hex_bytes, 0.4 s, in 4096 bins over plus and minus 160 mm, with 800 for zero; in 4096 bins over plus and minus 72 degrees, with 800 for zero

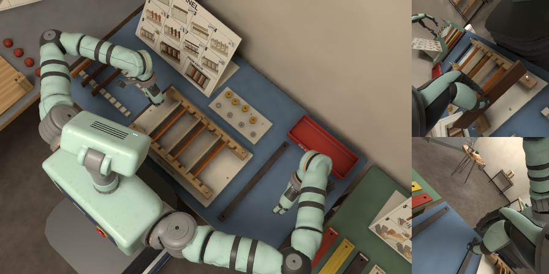R 309 1257 203, 0 100 0, -67 0 -75, 35, tips 13 15 104, 18 63 105, 3 63 106. L -121 1329 577, -16 98 15, -72 -22 65, 0, tips 13 -31 104, 13 -48 105, 5 -38 55. Base. Camera 2305, 5 95 32, 100 -5 0

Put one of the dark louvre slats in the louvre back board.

80B8028038008008008F58008008008008008008008008007D335F6F46958057FCFFF800800800800800800800800800800800800
